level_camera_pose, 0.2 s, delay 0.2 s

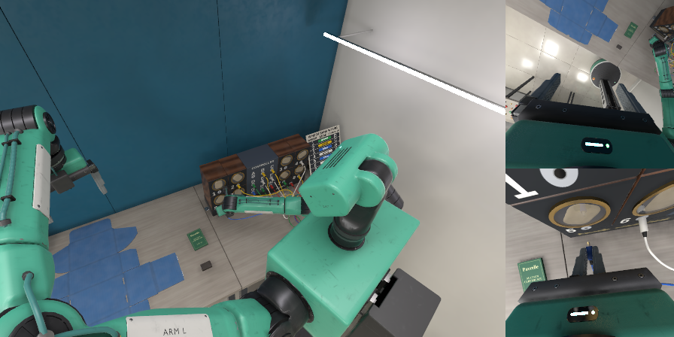R -137 1204 891, -23 87 44, 89 0 46, 11. L -399 503 396, 0 100 0, 71 0 70, 110. Base. Camera 1283, 1 70 71, 100 -1 0
R466801473477587544589500546011 L400626349500600500571500570110 B500500500

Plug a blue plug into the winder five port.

R463801478477586545589500546000
